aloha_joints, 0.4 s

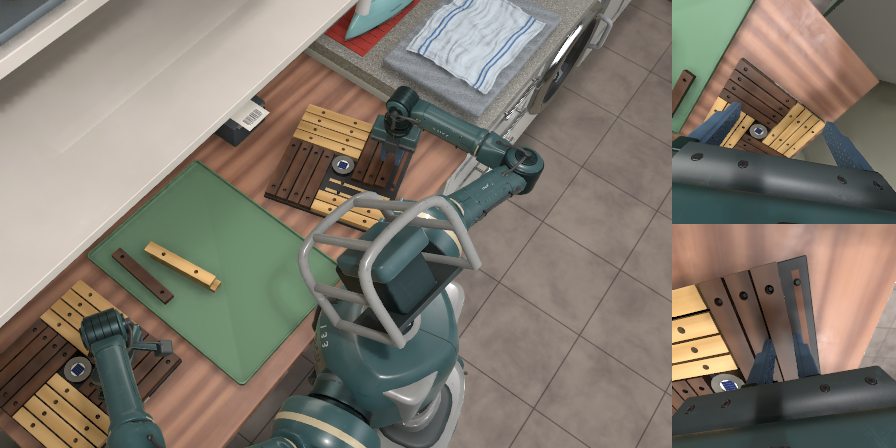R joints 106 121 -108 112 -99 90 78, 207 -563 888, 0 0 -100, -100 -7 0, 25. L joints -35 141 39 105 -53 74 -125, 433 234 1057, 0 1 -100, -22 97 1, 110. Torso joints 371. Base. Camera -28 534 2399, 16 -49 -86, -91 -41 6
[-0.618, 2.453, 0.689, 1.841, -0.932, 1.289, -2.180, 1.00, 1.856, 2.119, -1.878, 1.962, -1.731, 1.568, 1.368, 0.23, 0.371, 0.000, 0.000, 0.000]

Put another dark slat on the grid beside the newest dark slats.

[-0.618, 2.453, 0.689, 1.841, -0.932, 1.289, -2.180, 1.00, 1.856, 2.119, -1.877, 1.963, -1.731, 1.569, 1.368, 0.36, 0.371, 0.000, 0.000, 0.000]
